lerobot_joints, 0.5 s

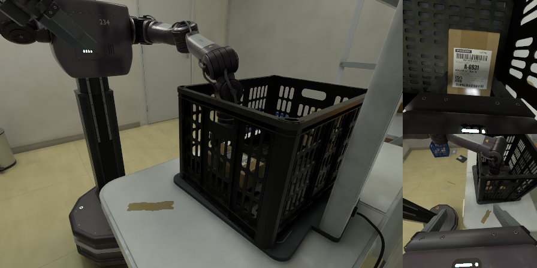R joints 136 47 -127 92 -40 61 66, 530 -129 412, -6 70 -71, 100 9 0, 110. L joints 87 8 -113 29 -68 15 -62, 687 193 92, 12 1 -99, 2 -100 0, 91. Torso joints 698. Camera 1061 -216 417, -72 57 -41, 61 79 3
{"right_j1.pos": 135.6, "right_j2.pos": 46.9, "right_j3.pos": -127.5, "right_j4.pos": 91.7, "right_j5.pos": -40.2, "right_j6.pos": 61.1, "right_j7.pos": 66.3, "right_grip.pos": 100, "left_j1.pos": 87.1, "left_j2.pos": 8.1, "left_j3.pos": -113.2, "left_j4.pos": 29.3, "left_j5.pos": -68.4, "left_j6.pos": 15.4, "left_j7.pos": -62.4, "left_grip.pos": 83, "t1.pos": 698.2}

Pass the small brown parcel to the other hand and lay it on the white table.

{"right_j1.pos": 135.6, "right_j2.pos": 47.0, "right_j3.pos": -127.4, "right_j4.pos": 91.8, "right_j5.pos": -40.2, "right_j6.pos": 61.0, "right_j7.pos": 66.3, "right_grip.pos": 100, "left_j1.pos": 97.7, "left_j2.pos": 9.0, "left_j3.pos": -117.2, "left_j4.pos": 25.3, "left_j5.pos": -73.0, "left_j6.pos": 28.2, "left_j7.pos": -77.4, "left_grip.pos": 81, "t1.pos": 698.3}
